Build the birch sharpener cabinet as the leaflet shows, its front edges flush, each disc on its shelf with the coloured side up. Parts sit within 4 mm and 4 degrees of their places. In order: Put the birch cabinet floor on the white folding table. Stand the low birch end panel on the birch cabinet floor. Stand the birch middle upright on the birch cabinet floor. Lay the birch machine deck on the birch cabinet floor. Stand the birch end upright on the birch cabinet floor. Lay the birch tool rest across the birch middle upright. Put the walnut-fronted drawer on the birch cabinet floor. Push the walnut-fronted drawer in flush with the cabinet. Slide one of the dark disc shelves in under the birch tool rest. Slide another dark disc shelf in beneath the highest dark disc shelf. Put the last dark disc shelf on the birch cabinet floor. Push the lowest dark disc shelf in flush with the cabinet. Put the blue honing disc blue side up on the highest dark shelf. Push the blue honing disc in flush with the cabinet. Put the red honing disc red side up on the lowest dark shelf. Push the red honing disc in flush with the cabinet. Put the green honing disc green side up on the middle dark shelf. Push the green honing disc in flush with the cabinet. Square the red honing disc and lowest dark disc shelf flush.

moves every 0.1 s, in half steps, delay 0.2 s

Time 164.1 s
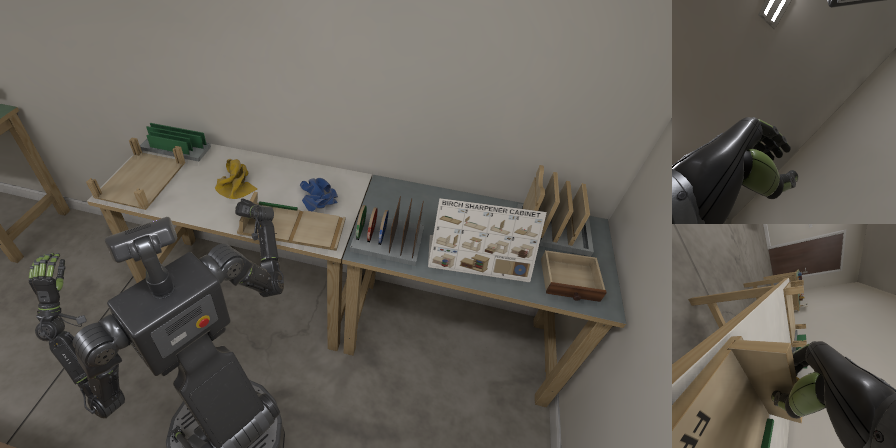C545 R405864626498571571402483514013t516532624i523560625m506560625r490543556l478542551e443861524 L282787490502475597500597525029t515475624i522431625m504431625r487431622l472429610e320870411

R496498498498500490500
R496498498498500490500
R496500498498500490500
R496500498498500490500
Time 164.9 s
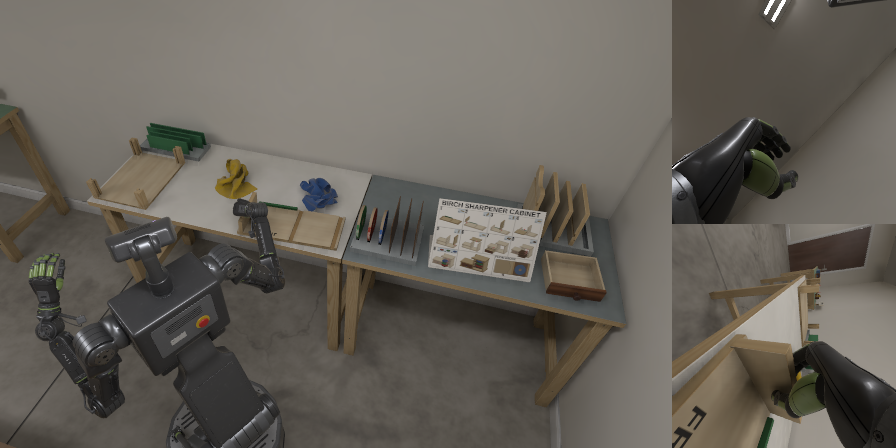C545 R403865626508572568401498514013t516532624i523560625m506560625r490543556l478542551e444859528 L282787490502475597500597525029t515475624i522431625m504431625r487431622l472429610e320870411

hold
hold
Rt499507498i500495498m500498499
Rt501500500i500499500m500499500
Rt500498500i500502500m500502500
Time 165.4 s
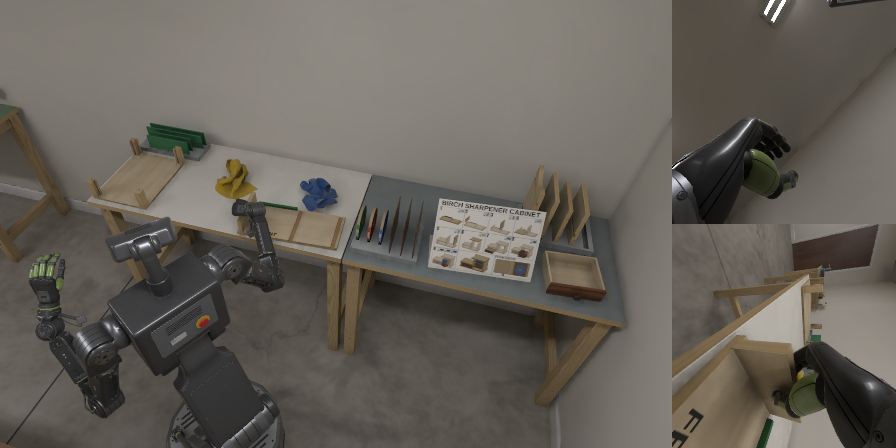C545 R403865626510572568401500514013t515532624i523560625m506560625r490543556l478542551e444859528 L282787490502475597500597525029t515475624i522431625m504431625r487431622l472429610e320870411

Rt500496500i500505500m500505500
Rt500490500i500511500m500511500r500499502l500499501
Rt500490499i500512500m500511500r500500504l500500503
Rt500493499i500508500r500499504l500499504
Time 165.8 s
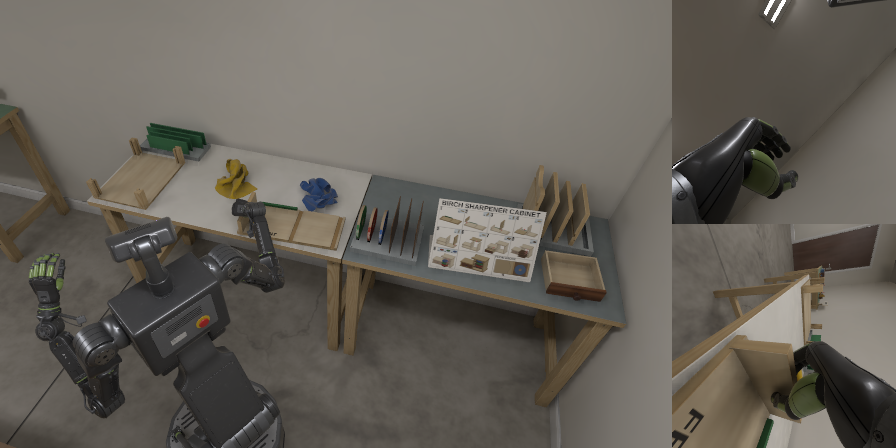C545 R403865626510572568401500514020t515528625i524564625m506564625r490543556l478542551e444859528 L282787490502475597500597525029t515475624i522431625m504431625r487431622l472429610e320870411

Rt500498500i500503500r500498507l501497504
Rr500498505l501498505
Rr500499504
Rr500500502
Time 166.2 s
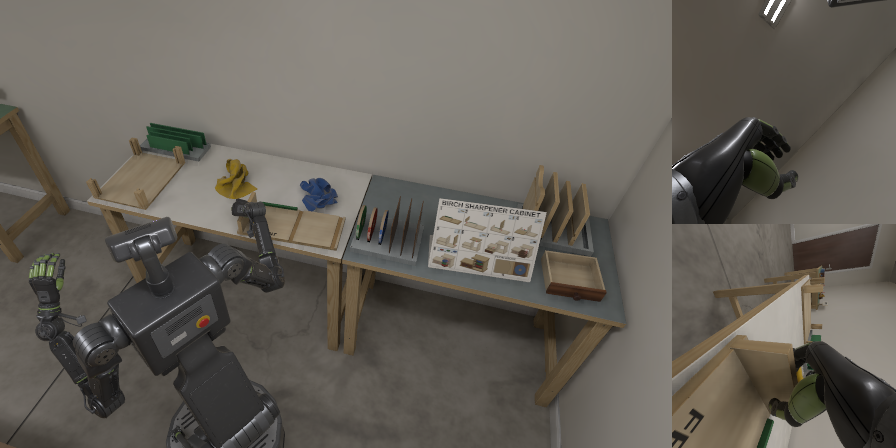C545 R403865626510572568401500514038t515520624i524573625m506573625r490541563l478539556e444859528 L282787490502475597500597525029t515475624i522431625m504431625r487431622l472429610e320870411

R500498498l501500501
Rr500500501
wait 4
R498500498
hold
hold
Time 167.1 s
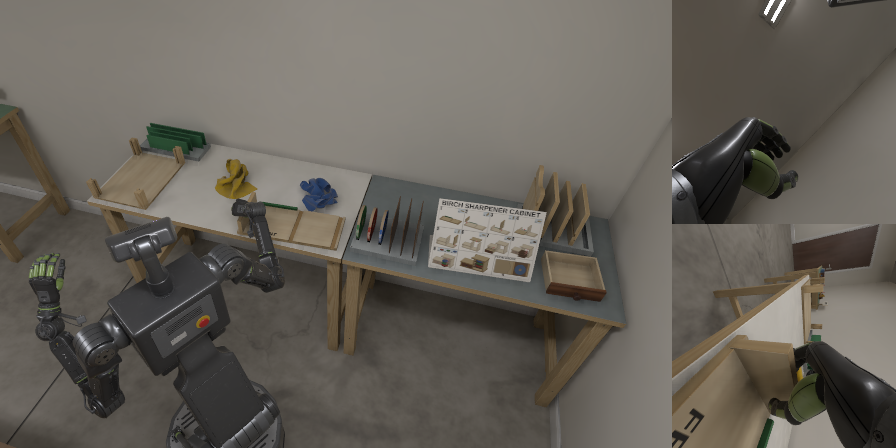C545 R403865626510572568401500514038t515520624i524573625m506573625r490540566l479539559e444859528 L282787490502475597500597525029t515475624i522431625m504431625r487431622l472429610e320870411

hold
R500478492500502500500t500503500
R498456488502504500500t500507499i500497500m500498500r500500499l500500499
R498436484502506500500t500502500i500499500m501500500r500499500l500500501
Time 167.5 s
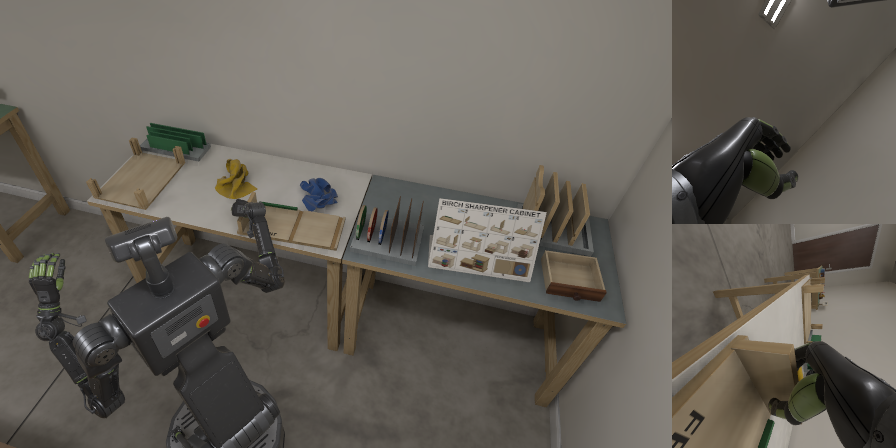C545 R402865626510572568401500515038t515520624i524573625m506573625r490540566l479539559e443859528 L282787490502475597500597525029t515475624i522431625m504431625r487431622l472429610e320870411

R498424482502506500500t500506499i500497500m500497500r500500499l500500499
R498414490502502500500t500501500i500499500m500499500r500500501l500500501e513472538
R498408500500494500500t500506499i500497500m500497500r500500499l500500499
R498406510500488500500t500497500i500499500m500499500r500500501l500500501
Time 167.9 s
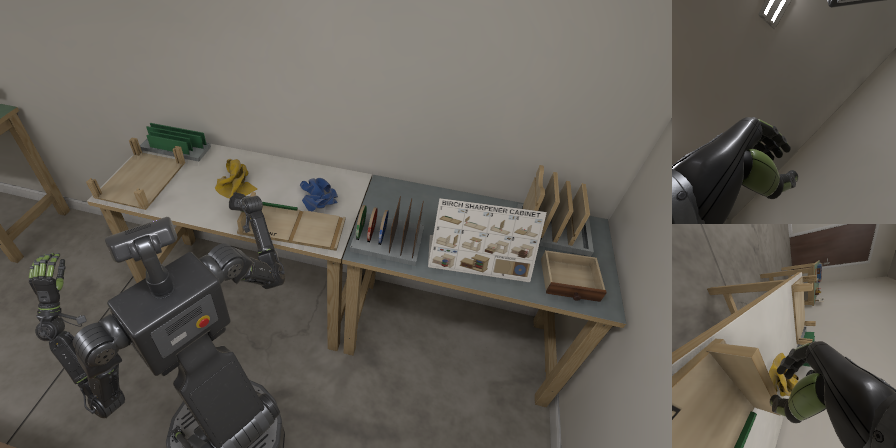C545 R402851624513571569402500518030t515526624i524571625m506572625r490540565l479539559e444858531 L282787490502475597500597525029t515475624i522431625m504431625r487431622l472429610e320870411

R498404518500484500500
R498402522500480500500i500501500
R498402522500478500500
R498402522500478500500
